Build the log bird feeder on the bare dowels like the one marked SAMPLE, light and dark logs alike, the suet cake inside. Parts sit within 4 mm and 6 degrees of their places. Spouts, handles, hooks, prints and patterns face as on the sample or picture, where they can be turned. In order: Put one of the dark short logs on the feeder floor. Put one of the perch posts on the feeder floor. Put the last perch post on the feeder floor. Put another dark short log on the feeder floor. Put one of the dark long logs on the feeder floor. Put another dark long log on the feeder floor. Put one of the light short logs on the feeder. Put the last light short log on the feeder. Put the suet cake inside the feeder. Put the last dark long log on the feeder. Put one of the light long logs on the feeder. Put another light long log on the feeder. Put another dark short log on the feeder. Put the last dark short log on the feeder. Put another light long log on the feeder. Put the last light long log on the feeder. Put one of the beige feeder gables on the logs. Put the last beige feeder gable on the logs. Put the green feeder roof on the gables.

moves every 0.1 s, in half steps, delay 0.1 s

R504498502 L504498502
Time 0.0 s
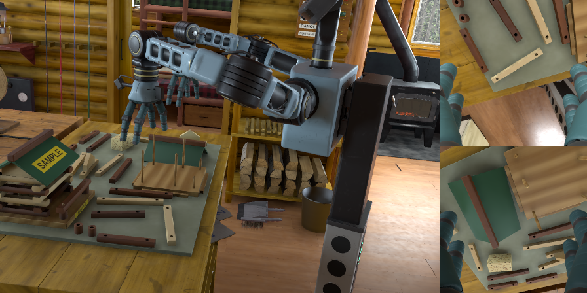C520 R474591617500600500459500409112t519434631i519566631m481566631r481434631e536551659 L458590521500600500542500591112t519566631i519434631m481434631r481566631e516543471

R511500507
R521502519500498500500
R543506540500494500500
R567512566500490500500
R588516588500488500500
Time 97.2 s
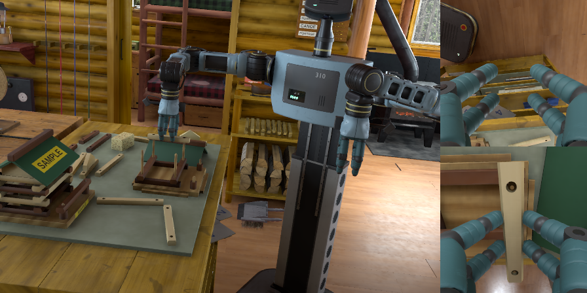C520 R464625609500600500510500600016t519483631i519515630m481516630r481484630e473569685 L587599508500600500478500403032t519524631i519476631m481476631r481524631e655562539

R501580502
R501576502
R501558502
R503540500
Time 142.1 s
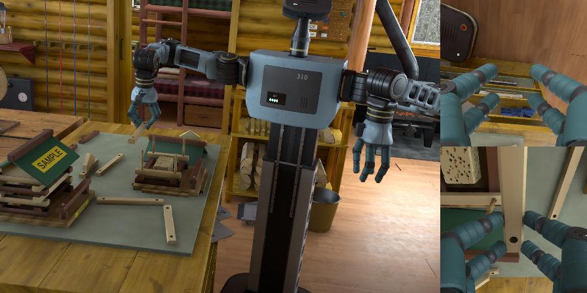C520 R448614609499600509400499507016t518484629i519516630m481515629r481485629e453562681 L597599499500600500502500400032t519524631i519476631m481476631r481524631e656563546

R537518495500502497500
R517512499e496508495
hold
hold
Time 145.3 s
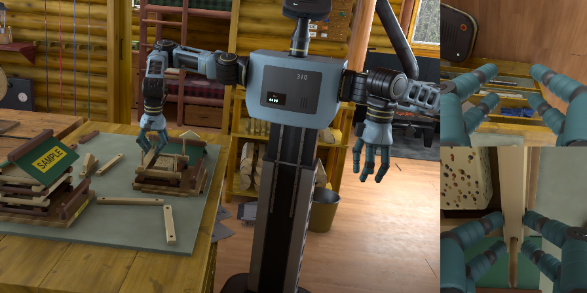C520 R451635608501600509400500508016t518484629i519516630m481515629r481485629e451563678 L597599499500600500502500400032t519524631i519476631m481476631r481524631e656563546

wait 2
R501500502t500505498i500491497m500490496r500510496
R501496502t500501500i500501500m500501500r500501500
R501484502t500498500i500502500m500502500r500498500
R501468502t500497500i500503500m500503500r500497500
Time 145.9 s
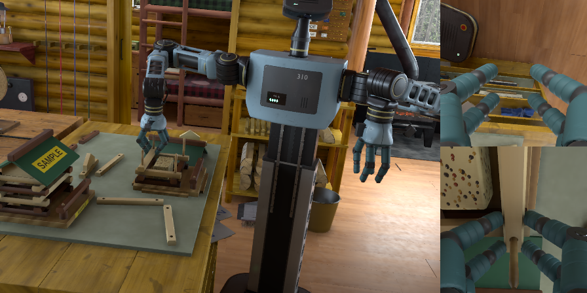C520 R451635608501600509400500508019t518483629i519518630m481516629r481484630e451563678 L597599499500600500502500400032t519524631i519476631m481476631r481524631e656563546

R504436492t500497500r500497500
R508410478500498500500i500503500m500503500r500496500
R517402448500496500500t500497501i500503501m500504501r500495501
R525410420499494498500t500497501i500503501m500505501r500495501
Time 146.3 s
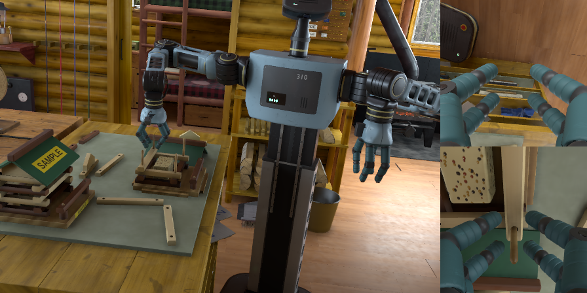C520 R452626606501600509400500508024t518480629i519521630m481519629r481481630e450563677 L597599500500600500502500400032t519524631i519476631m481476631r481524631e656563546

R532430391497492500500t500497501i500503501m500504501
R538452376497490500500t500498501m500503501
R540474366496490501500t500498501e469530355
R542490362496488501500r500499501
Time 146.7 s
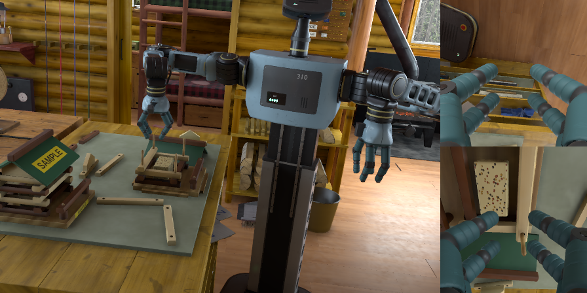C520 R457615587501600508400500503031t518476631i519523631m481524631r481477630e444568658 L597599499500600500502500400032t519524631i519476631m481476631r481524631e656563546

R544502361494488499500
R544510361494488499500
R542518362494490499500
R542526362494490499500
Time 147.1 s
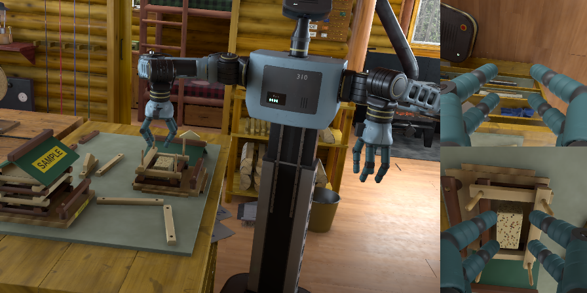C520 R463616565501600506400501496032t518476631i519524631m481524631r481476631e444572636 L597599499500600500502500400032t519524631i519476631m481476631r481524631e656563546

R542532365493490501500
R542538365493490501500
R540542366494488502500
R540548369494488502500
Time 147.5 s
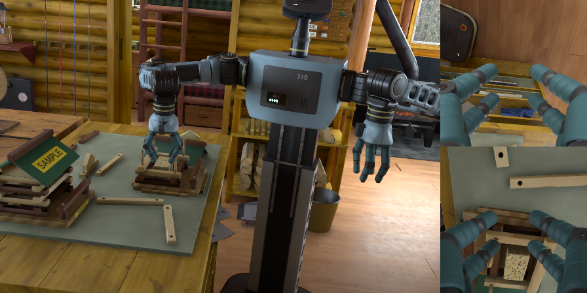C520 R469621543501600504400501491032t518476631i519524631m481524631r481476631e451575615 L597599499500600500502500400032t519524631i519476631m481476631r481524631e656563546

R538554370494490502500
R537560374493490501500
R534568384493490501500
R530574398
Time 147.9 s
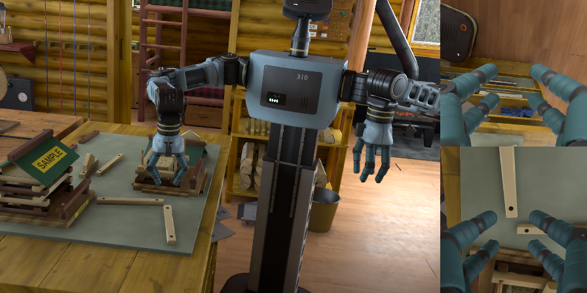C520 R474629525501600503401501486032t518476631i519524631m481524631r481476631e464577598 L597599499500600500502500400032t519524631i519476631m481476631r481524631e656563546

R521568428496494501500
R513558459496496501500
R504538483
hold
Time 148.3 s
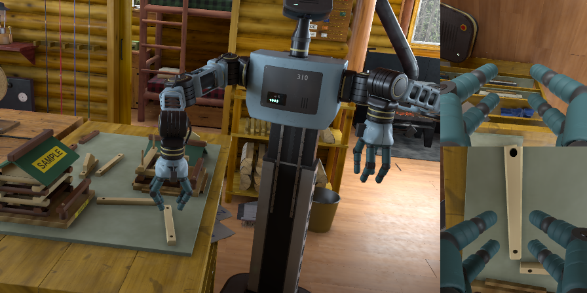C520 R477639514501600502401501483032t518476631i519524631m481524631r481476631e476579590 L597599499500600500502500400032t519524631i519476631m481476631r481524631e656563546

hold
hold
hold
hold
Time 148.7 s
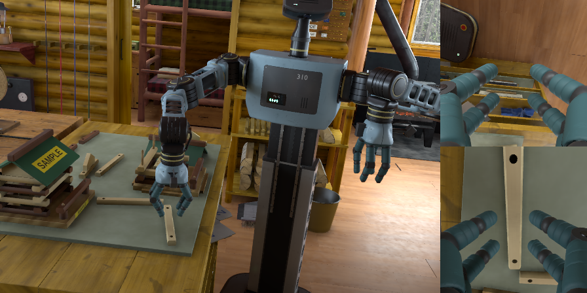C520 R477641513501600501402501483032t518476631i519524631m481524631r481476631e476580590 L597599499500600500502500400032t519524631i519476631m481476631r481524631e656563546

hold
hold
R497500505
hold
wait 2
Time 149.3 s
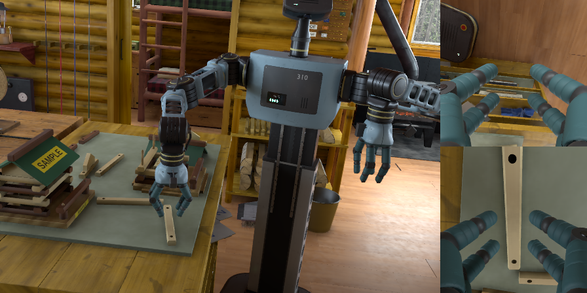C520 R477641513501600501402501483032t518476631i519524631m481524631r481476631e475580590 L597599499500600500502500400032t519524631i519476631m481476631r481524631e656563546

hold
R501510504498500501500
R501524504
R501542504
R501554504
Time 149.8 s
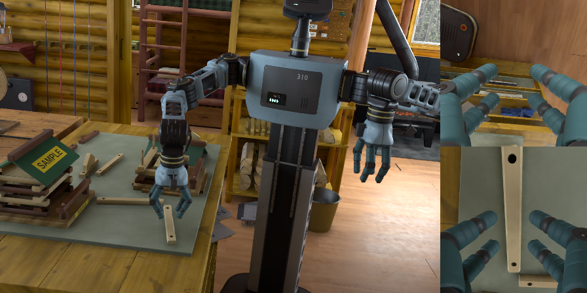C520 R477644513500600500401500483032t518476631i519524631m481524631r481476631e476581590 L597599499500600500502500400032t519524631i519476631m481476631r481524631e656563546

R501550504
R500538503
R501522504
R501510504
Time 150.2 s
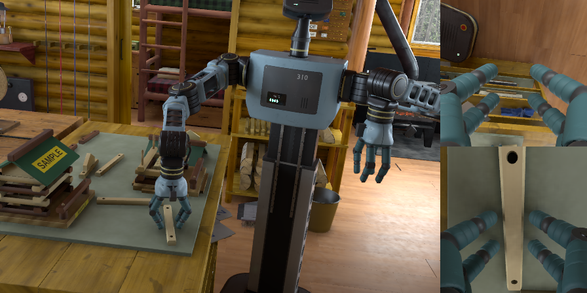C520 R477651513500600500401500483032t518476631i519524631m481524631r481476631e478584589 L597599499500600500502500400032t519524631i519476631m481476631r481524631e656563546

hold
hold
Rt500506500i500494500m500495500r500506500
R500502503t500504499i500496499m500497499r500504499
Rt500509497i500487496m500487496r500514495
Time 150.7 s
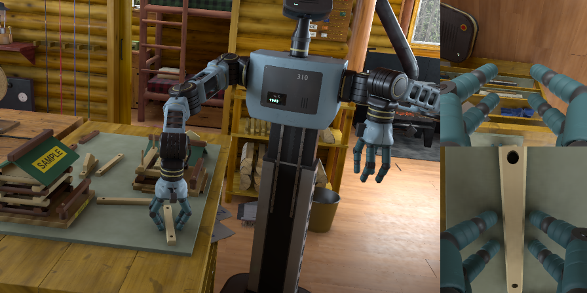C520 R477651513500600500401500483027t518478631i519521631m481522631r481477631e478584589 L597599499500600500502500400032t519524631i519476631m481476631r481524631e656563546

Rt500514495i500479492m500478492r500524491
Rt500514495i500478491m500478491r500524490
R498498504m500481493r500520492
R498488504i500481492
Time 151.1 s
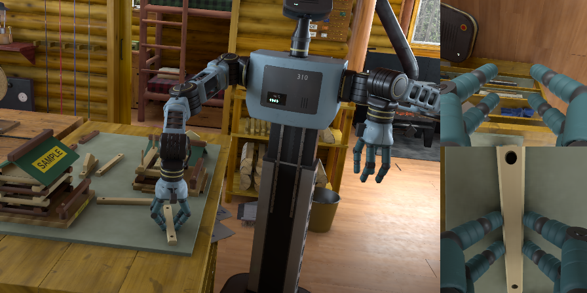C520 R477652513500600500402500483016t518483629i519516629m481516629r481484629e478584589 L597599499500600500502500400032t519524631i519476631m481476631r481524631e656563546

R499472506
R499442508m500481492
R500412513
R499386530500502500500
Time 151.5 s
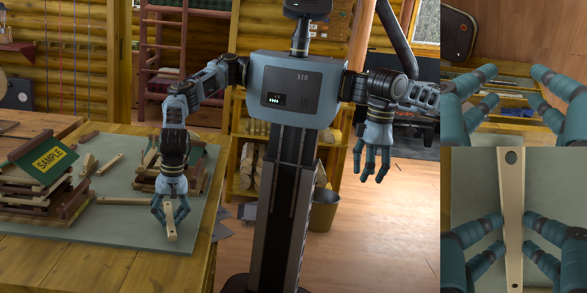C520 R477643514500600500402500483016t518483629i519516629m481516630r481484630e475582590 L597599499500600500502500400032t519524631i519476631m481476631r481524631e656563546

R499372550500504500500
R498372577500508500500
R496380599500510500500
R495398620502512499500
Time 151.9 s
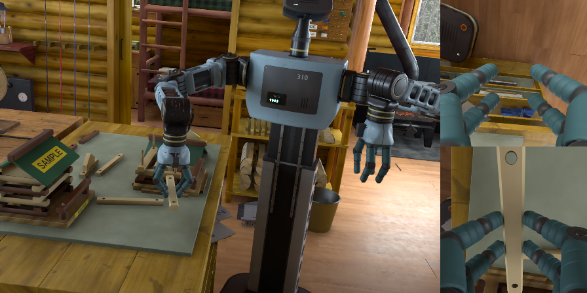C520 R477623525499600499401499487016t518483629i519516629m481516630r481484630e463575599 L597599499500600500502500400032t519524631i519476631m481476631r481524631e656563546

R495414633502512499500
R496432643502514499500
R498444649502514499500
R498460655504516499500
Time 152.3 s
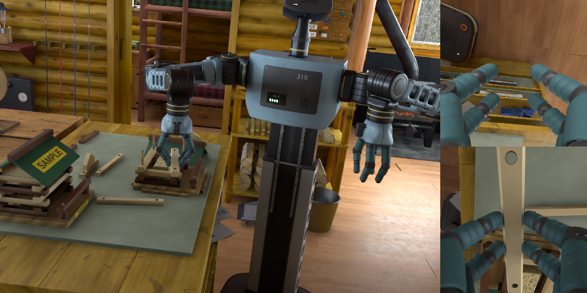C520 R476613543500600498400499493016t518483629i519516629m481516630r481484630e451573615 L597599499500600500502500400032t519524631i519476631m481476631r481524631e656563546

R497470657504516499500
R499484659504516499500
R499494659504516499500
R498508655503516497500
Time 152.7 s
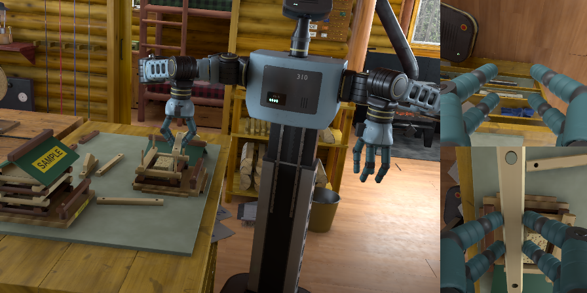C520 R476610570499600498400499502016t518483629i519516629m481516630r481484630e444571636 L597599499500600500502500400032t519524631i519476631m481476631r481524631e656563546

R497522642503514497500
R501532608503510497500
R502536571
R502528537
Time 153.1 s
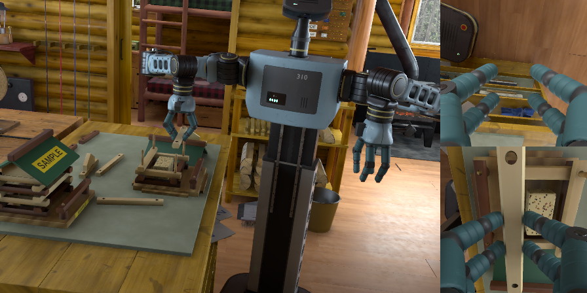C520 R476615587500600499400500508016t518483629i519516629m481516630r481484630e444569655 L597599500500600500502500400032t519524631i519476631m481476631r481524631e656563546

R501516517503502500500
hold
hold
hold
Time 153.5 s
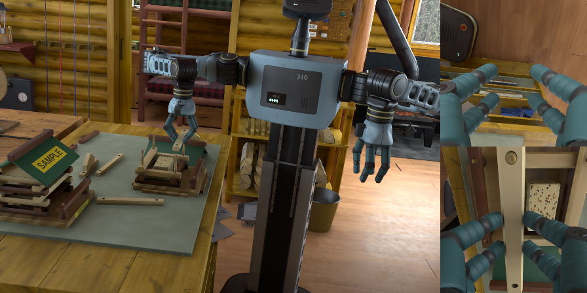C520 R476616588500600500400500508016t518483629i519516629m481516630r481484630e444569657 L597599499500600500502500400032t519524631i519476631m481476631r481524631e656563546

hold
hold
hold
R502500499
hold
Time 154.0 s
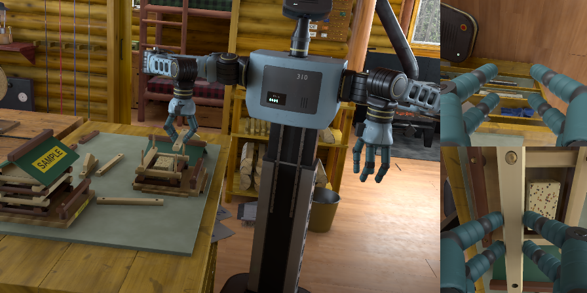C520 R476616588500600500400500508016t518483629i519516629m481516630r481484630e444569657 L597599499500600500502500400032t519524631i519476631m481476631r481524631e656563546

R502500499
hold
hold
hold
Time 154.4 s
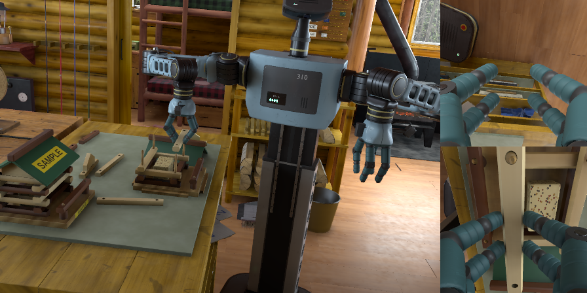C520 R476616587500600500400500508016t518483629i519516629m481516630r481484630e444569656 L597599499500600500502500400032t519524631i519476631m481476631r481524631e656563546

R501502502
R501506502
R500510503502502499500
R500512503
R500514503
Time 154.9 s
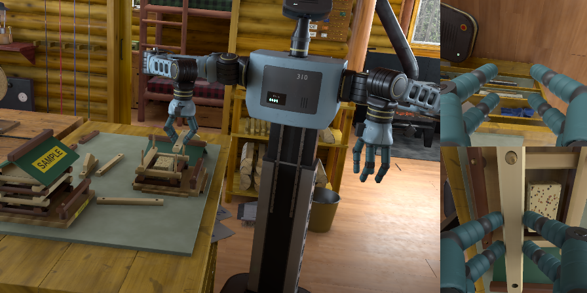C520 R476617587500600500400500509016t518483629i519516629m481516630r481484630e444569656 L597599499500600500502500400032t519524631i519476631m481476631r481524631e656563546

R501514502
R501516502
R503516503
R503514503
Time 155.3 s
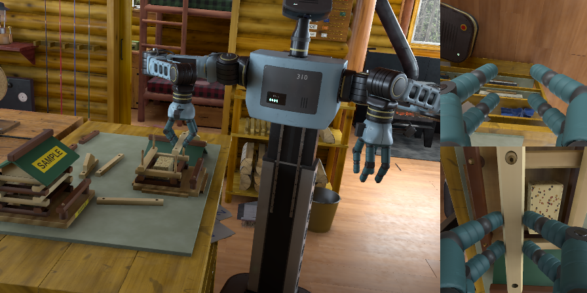C520 R476620587501600501400501509016t518483629i519516629m481516630r481484630e444569656 L597599499500600500502500400032t519524631i519476631m481476631r481524631e656563546

hold
hold
Rm500480491
hold
